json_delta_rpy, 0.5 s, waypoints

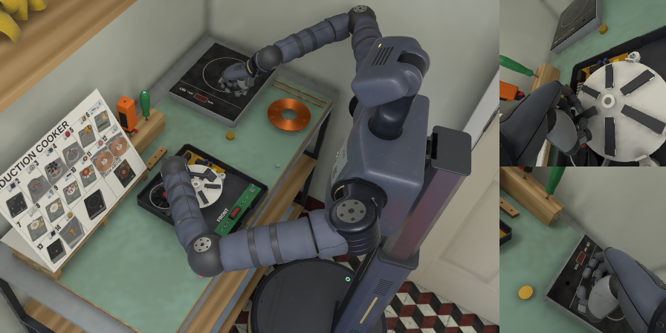R 493 -358 963, 0 0 -100, 99 -17 0, 7, tips 18 31 106, 18 63 108, 6 43 74, -10 40 66, -21 39 60. L 565 -13 887, 10 3 -99, -24 97 0, 3, tips 17 -34 106, 18 -59 108, 7 -45 63, -10 -43 56, -22 -41 51. Base. Camera 209 910 2253, 9 -61 -79, -96 -25 8

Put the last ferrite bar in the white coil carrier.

{"right": {"position": {"x": 0.2, "y": -0.4, "z": -0.1}, "thumb": {"thumb_x": -0.8, "thumb_y": 0.9, "thumb_z": 0.0}, "index": {"index_x": 0.0, "index_y": -0.1, "index_z": -0.1}, "middle": {"middle_x": 0.0, "middle_y": 0.8, "middle_z": -0.5}, "ring": {"ring_x": 0.0, "ring_y": 0.1, "ring_z": 0.0}, "little": {"little_x": 0.2, "little_y": -0.1, "little_z": 0.0}}, "left": {"position": {"x": 0.5, "y": -1.9, "z": -4.0}, "rotation": {"roll": 0.1, "pitch": 0.0, "yaw": -2.6}, "grip": 0.01, "thumb": {"thumb_x": 0.3, "thumb_y": -5.7, "thumb_z": -2.4}, "index": {"index_x": 1.1, "index_y": 5.8, "index_z": -3.7}, "middle": {"middle_x": 0.0, "middle_y": 0.8, "middle_z": 0.6}, "ring": {"ring_x": -0.1, "ring_y": -0.3, "ring_z": -0.2}, "little": {"little_x": 0.4, "little_y": 0.0, "little_z": 0.0}}}
